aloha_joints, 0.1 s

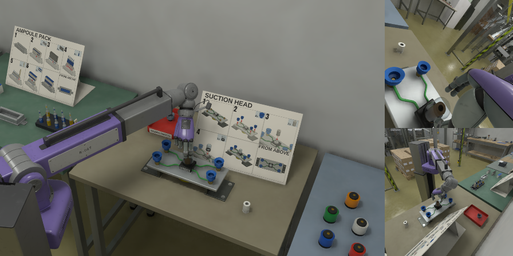R joints 46 91 190 -30 -115 126, 402 -504 156, 0 -1 -100, -100 -2 0, 53, tips 15 14 122, 24 82 123, 7 82 123, -8 32 78, -18 32 70. Torso joints 694. Camera -945 -579 1392, 77 4 -64, 7 -100 3
[0.808, 1.590, 0.190, -0.518, -2.003, 2.191, 0.57, 0.015, 0.014, 0.122, 0.024, 0.082, 0.123, 0.007, 0.082, 0.123, -0.008, 0.032, 0.078, -0.018, 0.032, 0.070, 0.694]

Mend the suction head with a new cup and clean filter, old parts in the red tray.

[0.809, 1.555, 0.193, -0.495, -1.987, 2.229, 0.58, 0.016, 0.014, 0.122, 0.024, 0.082, 0.123, 0.007, 0.083, 0.123, -0.008, 0.031, 0.077, -0.018, 0.032, 0.071, 0.694]
